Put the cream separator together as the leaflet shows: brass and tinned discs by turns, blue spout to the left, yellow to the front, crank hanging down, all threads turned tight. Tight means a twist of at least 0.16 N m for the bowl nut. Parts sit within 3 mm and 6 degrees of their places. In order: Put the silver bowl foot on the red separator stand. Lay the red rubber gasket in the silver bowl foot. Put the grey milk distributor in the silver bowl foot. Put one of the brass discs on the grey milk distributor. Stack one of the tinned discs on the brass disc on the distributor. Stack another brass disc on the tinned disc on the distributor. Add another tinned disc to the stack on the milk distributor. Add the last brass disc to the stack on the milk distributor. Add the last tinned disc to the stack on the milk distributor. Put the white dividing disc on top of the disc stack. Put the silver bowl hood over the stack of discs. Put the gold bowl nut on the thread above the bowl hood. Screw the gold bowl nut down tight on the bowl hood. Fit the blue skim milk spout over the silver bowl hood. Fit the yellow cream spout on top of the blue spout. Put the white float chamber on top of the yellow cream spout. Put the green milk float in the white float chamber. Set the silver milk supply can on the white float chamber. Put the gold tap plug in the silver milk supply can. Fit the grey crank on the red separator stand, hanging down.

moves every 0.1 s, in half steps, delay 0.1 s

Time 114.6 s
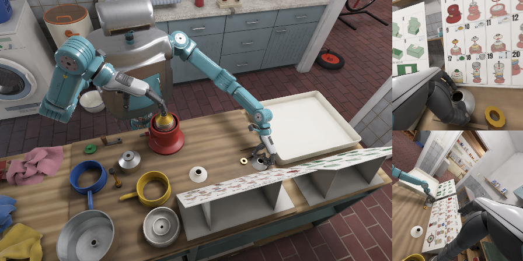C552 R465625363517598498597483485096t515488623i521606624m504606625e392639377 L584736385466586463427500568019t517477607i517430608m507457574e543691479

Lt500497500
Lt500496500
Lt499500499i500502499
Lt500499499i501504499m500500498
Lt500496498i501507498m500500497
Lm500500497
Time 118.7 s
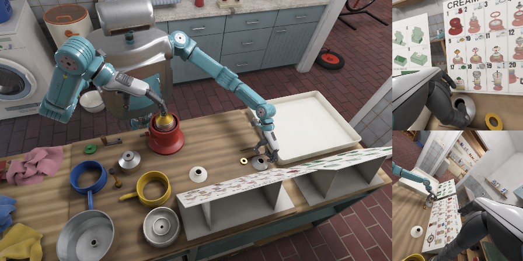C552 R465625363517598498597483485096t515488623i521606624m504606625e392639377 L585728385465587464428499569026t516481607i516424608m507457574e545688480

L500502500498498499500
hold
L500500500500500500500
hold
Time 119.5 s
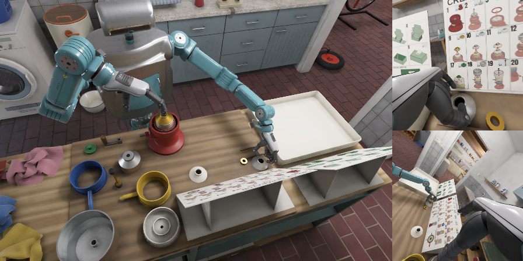C552 R465625363517598498597483485096t515488623i521606624m504606625e392638377 L585731385466587464427500569026t516481607i516424608m507457574e545689480

L500528500
L499516502
hold
L500500500
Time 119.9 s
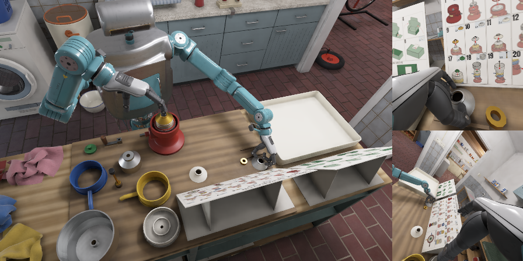C552 R465625363517598498597483485096t515488623i521606624m504606625e392639377 L584736385466587464427500569026t516481607i516424608m507457574e543691479

Lt500497500i500503500
Lt501495500i501505500
hold
Li501505500
Li500505500
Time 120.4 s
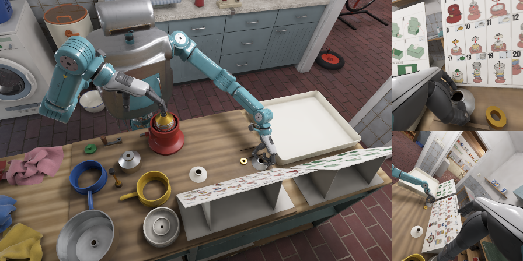C552 R465625363517598498597483485096t515488623i521606624m504606625e392639377 L584736385466587464427500569019t517477607i517429607m507457574e543691479

Li500505500
Lt500502500i500501500
Lt500499499i501502499m500500499
Lt500496499i501504498m500500497
Lt500495498i501506497
Lm500500497
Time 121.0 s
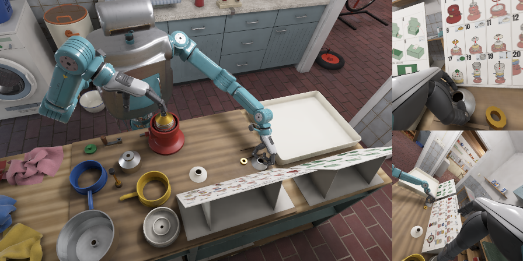C552 R465625363517598498597483485096t515488623i521606624m504606625e392639377 L584736385466587464427500569018t517477607i517431608m507457573e543691479

Lt500494498i501507497m500500497
Lm500500497
Lm500500497
Lm500500497
hold
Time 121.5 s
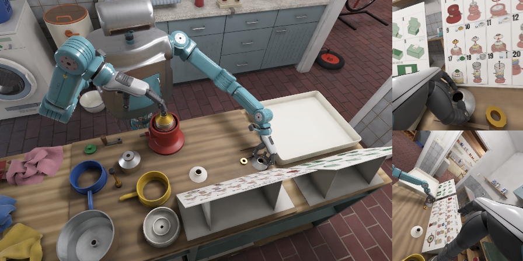C552 R465625363517598498597483485096t515488623i521606624m504606625e392639377 L584736385466587464427500569018t517476607i517431608m507457567e543691479

L497490501m500500497
L491470500
L472450503500504500500
L447440506500514500500m500499498e522492539
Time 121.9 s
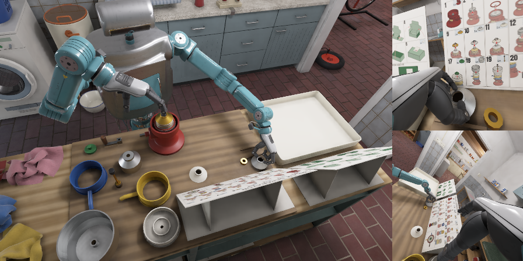C552 R465625363517598498597483485096t515488623i521606624m504606625e392639377 L583732385466587464427500569018t517477607i517431608m507456564e544691480

L425436510500524500500
L415432512499532502500
L412428515499536502500
L412428515502538501500
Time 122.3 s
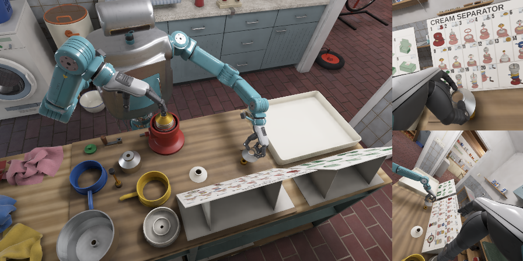C552 R465625363517598498597483485096t515488623i521606624m504606625e392639377 L567718387460587470440501580018t517477607i517431608m507455563e548689488

L411428516502538501500
L412428519499538502500
L413428522499538502500
L410428523501538503500
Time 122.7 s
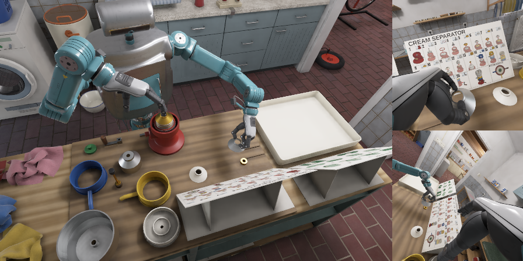C552 R465625363517598498597483485096t515488623i521606624m504606625e392639377 L549704391454587481463501593018t517477607i517431608m507455562e550686490

L409430522501538503500
L408432524499538502500
L408434524500538500500
L407434525500538500500
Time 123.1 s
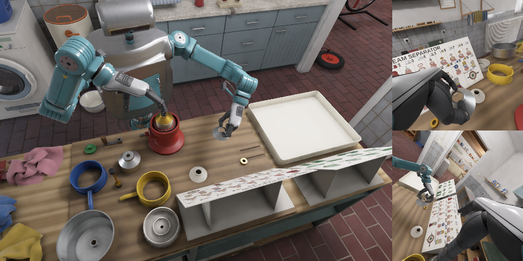C552 R465625363517598498597483485096t515488623i521606624m504606625e392639377 L530690397451587494489500599018t517477607i517431608m507455562e550682488

L404438526499538502500e496474470
L403442528501538503500
L402446532502538501500
L399452533500538500500
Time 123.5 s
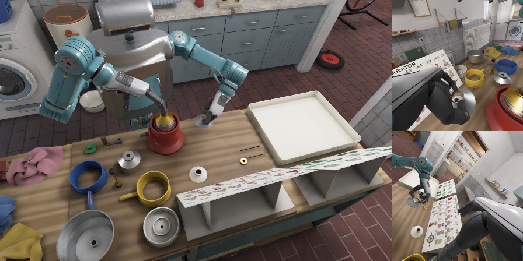C552 R465625363517598498597483485096t515488623i521606624m504606625e392639377 L510677403451587508516500599018t517477607i517431608m507455562e550678482

L399460533500536500500
L396466534501536503500
L394478535501536503500
L393490537500536500500
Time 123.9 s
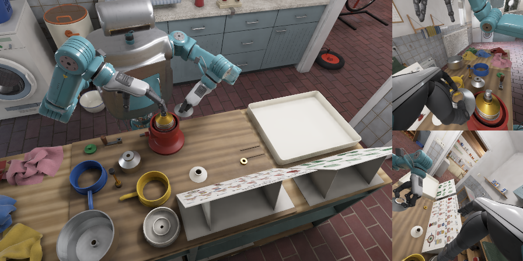C552 R465625363517598498597483485096t515488623i521606624m504606625e392639377 L488669411455587520541500591018t517477607i517431608m507455562e546675473

L405506535500526500500
L423524528
L452544518501504503500
L479562508
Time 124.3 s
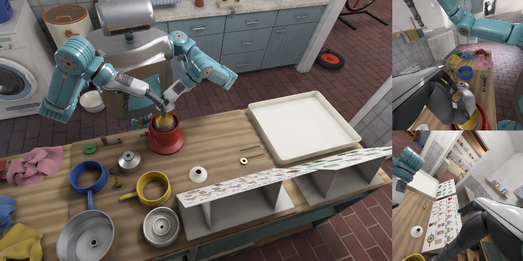C552 R465625363517598498597483485096t515488623i521606624m504606625e392639377 L470672417459587527554500584018t517477607i517431608m507455562e541676466

L496568500
L500558500
L500538500
hold
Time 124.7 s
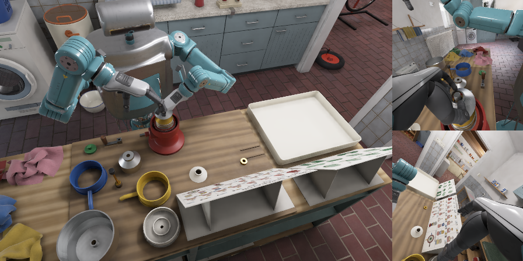C552 R465625363517598498597483485096t515488623i521606624m504606625e392639377 L469684418458586528555500584018t517477607i517431608m507455562e540684469

hold
L500500500
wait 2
L500504500499500497500
L501508498498500495500
L501512498
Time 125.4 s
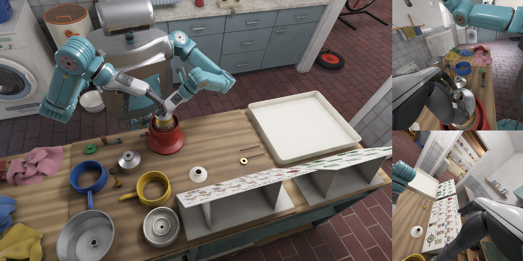C552 R465625363517598498597483485096t515488623i521606624m504606625e392639377 L469686418458587527555500584018t517477607i517431608m507455562e540686470

L498514499
hold
L500504500
hold
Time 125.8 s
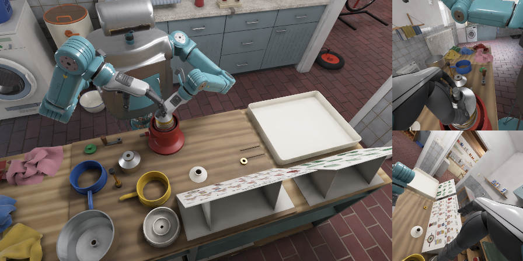C552 R465625363517598498597483485096t515488623i521606624m504606625e392639377 L468688418460588527555500584018t517476607i517431608m507455562e540687471

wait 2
L500494500500506500500
L500488500500512500500
L500486500500512500500
L500488500500510500500
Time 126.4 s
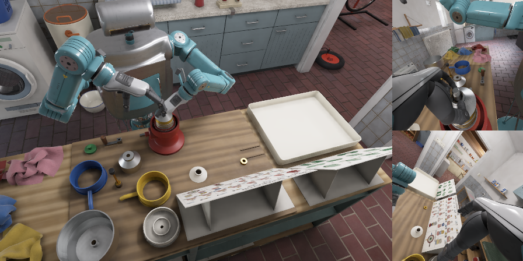C552 R465625363517598498597483485096t515488623i521606624m504606625e392639377 L469687418461588528558500581018t517476607i517431608m507455562e540686469

L500492500500506500500
hold
hold
hold
L500500500498500495500
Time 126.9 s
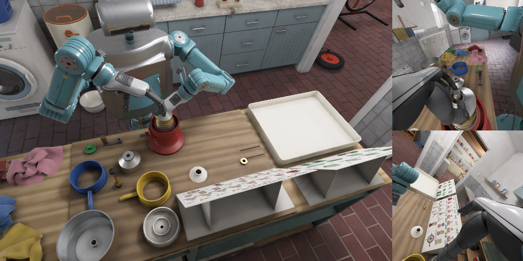C552 R465625363517598498597483485096t515488623i521606624m504606625e392639377 L469685418462588530562500578018t517476607i517431608m507455562e539685468

L498498499493500490500
L497498501492500488500
L497498501493500486500
L498498499492500488500
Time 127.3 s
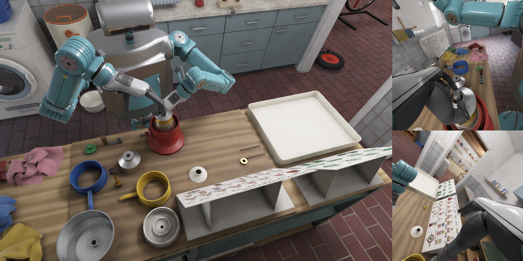C552 R465625363517598498597483485096t515488623i521606624m504606625e392639377 L469685418467591527562499578018t517476607i517431608m507455562e539683467

L498498499493500490500
hold
hold
hold
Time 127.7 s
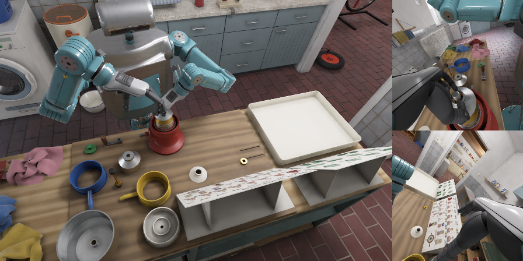C552 R465625363517598498597483485096t515488623i521606624m504606625e392639377 L468685418474594524562497579018t517476607i517431608m507455562e539681466

L500506500
L499512502
L499514502
L500512500
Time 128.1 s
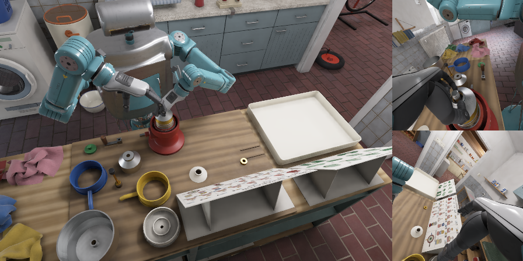C552 R465625363517598498597483485096t515488623i521606624m504606625e392639377 L468687418474594524562497579018t517476607i517431608m507455562e539682466

L500508500
hold
hold
hold
L500510500
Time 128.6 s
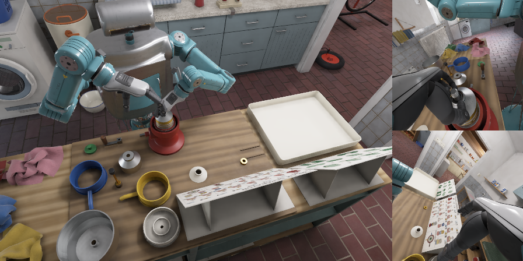C552 R465625363517598498597483485096t515488623i521606624m504606625e392639377 L468688418474594524562497579018t517476607i517431608m507455562e539683467

L500518500t500496498i501505499
L502516501t500498500i500502500
Lt500501500i500499500
Lt500502500
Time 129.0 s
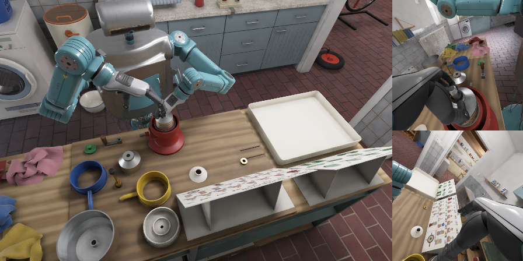C552 R465625363517598498597483485096t515488623i521606624m504606625e392639377 L469691418474594524562498579018t517476607i517431608m507455562e539684468

Lt500503500i500497500
Lt499505500i499494500m500501504
Lm500501506
Lm500500507
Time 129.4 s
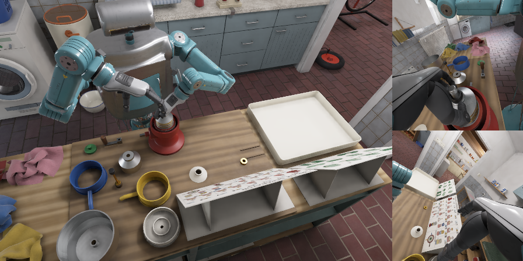C552 R465625363517598498597483485096t515488623i521606624m504606625e392639377 L469691418474594524562497579024t516481607i517427608m507456565e539684468

Lm500500506
Lm500500503
Lm499500503
Lm499500504
Lm499499505
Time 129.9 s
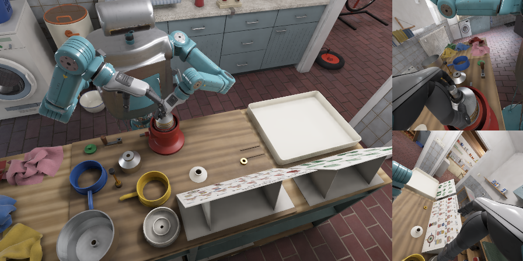C552 R465625363517598498597483485096t515488623i521606624m504606625e392639377 L469691418474594524562497579026t516482607i516425608m506457571e539684468

hold
L498488499m500500503
L498466499
L500444500m501500500
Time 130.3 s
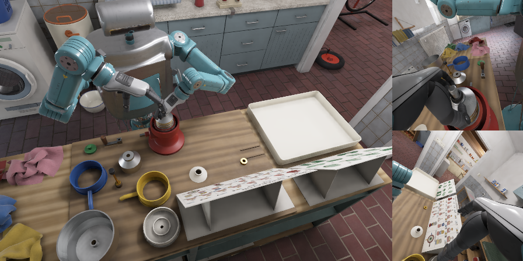C552 R465625363517598498597483485096t515488623i521606624m504606625e392639377 L469690418474593524562497579027t516482607i516425608m506456576e539684468

L500428500m501500499
L503432499m500500498
L506454496m500500498
L518494489
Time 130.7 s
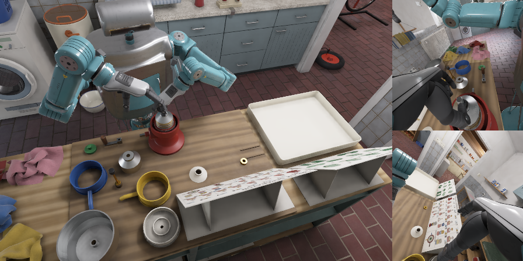C552 R465625363517598498597483485096t515488623i521606624m504606625e392639377 L469677418474594524562498579027t516482607i516425608m506456576e539676463

L532532477
L547560464502496501500
L556572451503488503500
L561574440504480506500
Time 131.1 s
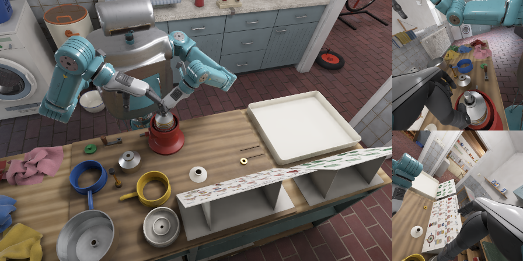C552 R465625363517598498597483485096t515488623i521606624m504606625e392639377 L475681413473593524561497579027t516482607i516425608m506456575e540678465

L562568432503476508500
L563562425503474508500
L560560422501474507500
L556560420500474509500
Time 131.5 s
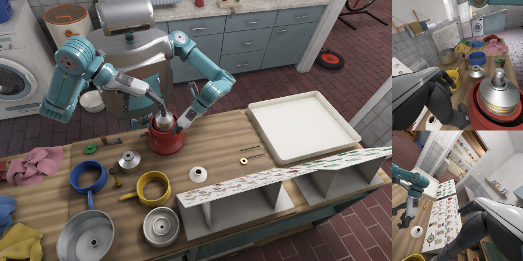C552 R465625363517598498597483485096t515488623i521606624m504606625e392639377 L487695399464591522548498588027t516482607i516425608m506456575e540685469

L555560419500474509500
L555566424500474509500e482508483
L551572427500474509500
L547574436499480506500
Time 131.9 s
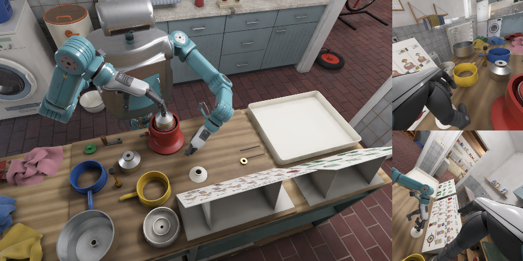C552 R465625363517598498597483485096t515488623i521606624m504606625e392638377 L499708383455588516532499595027t516482607i516425608m506456575e536688466

L540576446
L529568461
L518552475
L510532487
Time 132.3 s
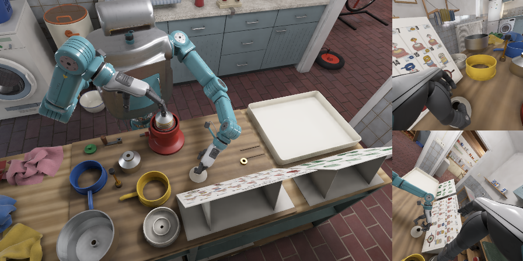C552 R465625363517598498597483485096t515488623i521606624m504606625e392638377 L507724372451586512524499597027t516482607i516425608m506456575e529689459

L505514494
hold
hold
hold
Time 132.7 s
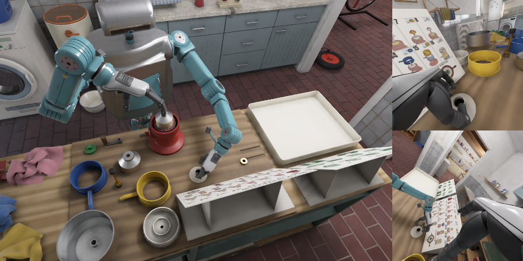C552 R465625363517598498597483485096t515488623i521606624m504606625e392638377 L509728370451586512523500597027t516482607i516425608m506456575e527689457

L501516498
L499532497
L498536499
L500526500
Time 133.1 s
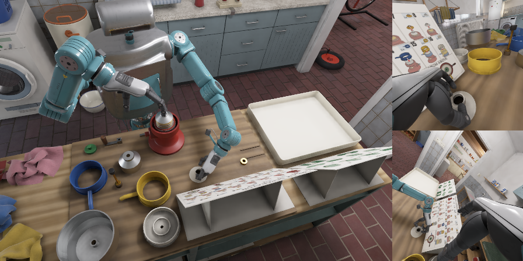C552 R465625363517598498597483485096t515488623i521606624m504606625e392638377 L509733370451586512523500597027t516482607i516425608m506456575e525690456

L500514500
hold
hold
Lt500497500i500503500
Lt501495500i501505500
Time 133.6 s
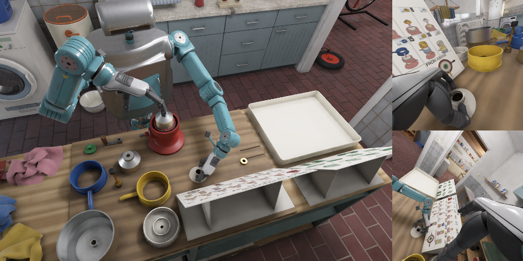C552 R465625363517598498597483485096t515488623i521606624m504606625e392638377 L509735370451586512523500597027t516482607i516425608m506456575e524691456

Li501505500
Li501505500
Li500505500
Lt500499500i500505500
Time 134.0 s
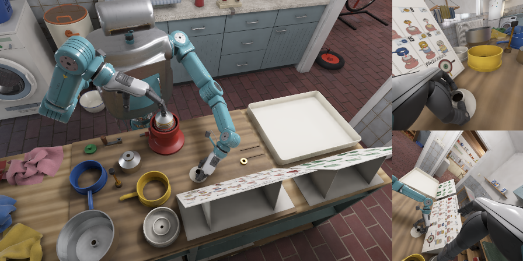C552 R465625363517598498597483485096t515488623i521606624m504606625e392638377 L509735370451586512523500597019t517477607i517431608m506456575e524691456

Lt500501499i500501499
Lt500498498i501502498m500500498
Lt500495498i501504498m500500497
Lm500500497
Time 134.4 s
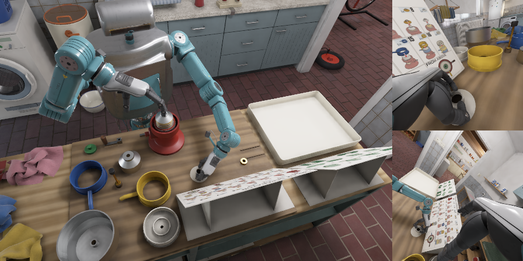C552 R465625363517598498597483485096t515488623i521606624m504606625e392638377 L509735370451586512523500597018t517477606i518433607m506456574e524691456

Lt500495499i500506498m500500497
Lm500500497
Li501507497m500500497
Lm500500497
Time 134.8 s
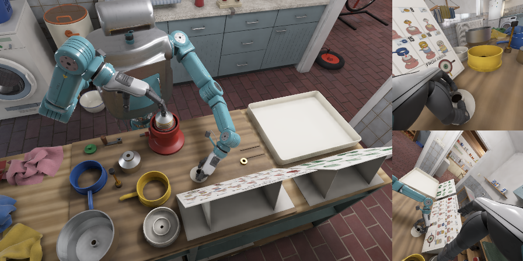C552 R465625363517598498597483485096t515488623i521606624m504606625e392638377 L509735370451586512523500597017t517476607i517432608m506456569e524691456

Lm500500497
Lm500500497
L498490499m500500497
L497470501
L490444507m500499497
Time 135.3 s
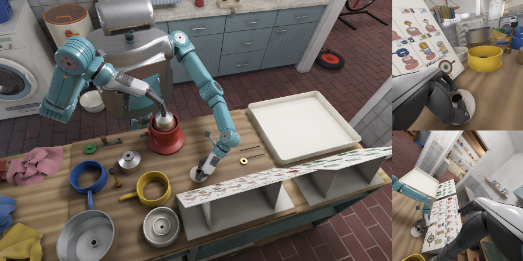C552 R465625363517598498597483485096t515488623i521606624m504606625e392639377 L509734370451586512523500597017t517476607i517432608m506456565e524691456

L479424517
L472414527
L467408533e538484528
L465406537
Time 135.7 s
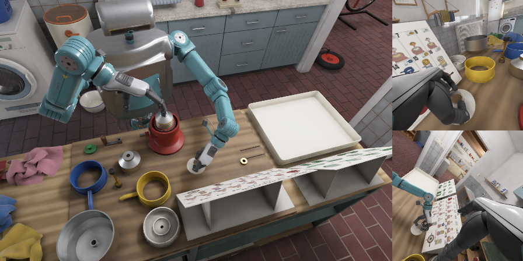C552 R465625363517598498597483485096t515488623i521606624m504606625e392639377 L504718374451587511523500597018t517476607i517432608m506455563e530690461

L464406541500504500500
L463408542502508501500
L464410545502508501500
L461412550499508502500
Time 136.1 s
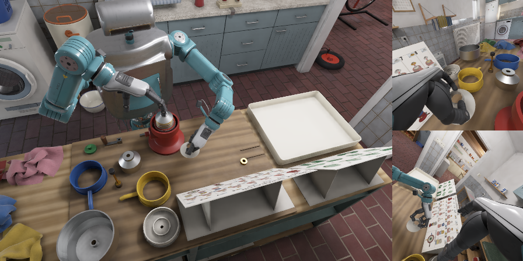C552 R465625363517598498597483485096t515488623i521606624m504606625e392638377 L496698382452587513526500597018t517476607i517432608m506455562e536685465

L460414554499510502500
L458420558502510501500
L457424560502508501500
L455430565502508501500
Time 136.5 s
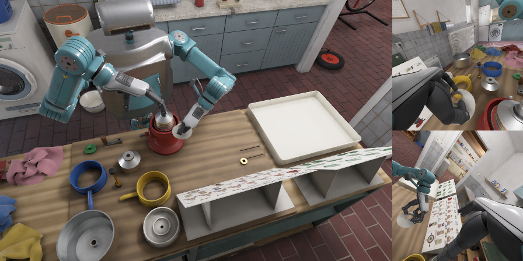C552 R465625363517598498597483485096t515488623i521606624m504606625e392638377 L488681394453587516532500595018t517476607i517432608m506455562e539680466

L450436571502510501500e513472506
L444452573500510500500
L439472575500508500500
L444498564502506501500
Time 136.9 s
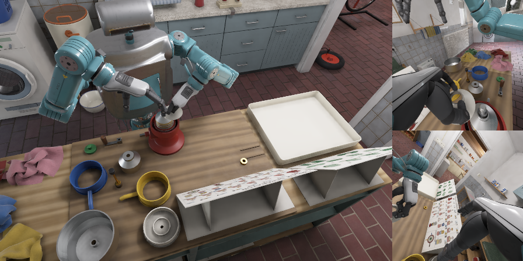C552 R465625363517598498597483485096t515488623i521606624m504606625e392638377 L477669409454587518537500593018t517476607i517432608m506455562e542674467

L455524545
L470546526
L487562509
L497564501499502502500
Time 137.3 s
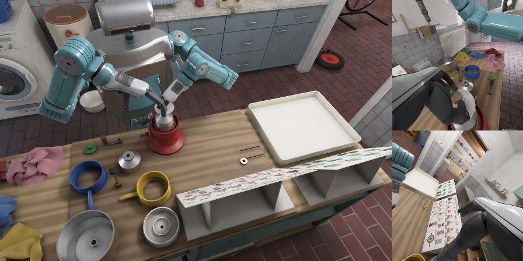C552 R465625363517598498597483485096t515488623i521606624m504606625e392638377 L468675418454587520539500592018t517476607i517432608m506455562e542678469

L502554501
L502534501
L500516500
hold
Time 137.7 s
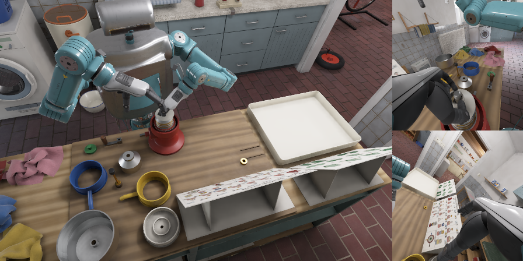C552 R465625363517598498597483485096t515488623i521606624m504606625e392638377 L469685418454587520540500592018t517476607i517432608m506455562e542685473

hold
hold
L496500500501500498500
L491502500
L494506499501500498500
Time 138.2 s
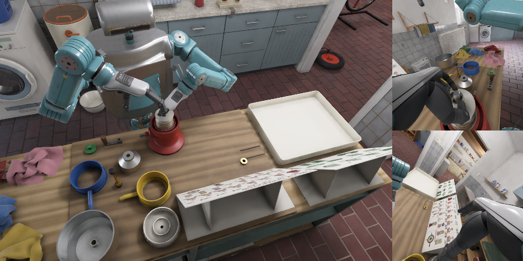C552 R465625363517598498597483485096t515488623i521606624m504606625e392638377 L468685418454587520539500592018t517476607i517432608m506455562e542685473

L497510501
L500512500
L500512500
Lt499495497i501507498
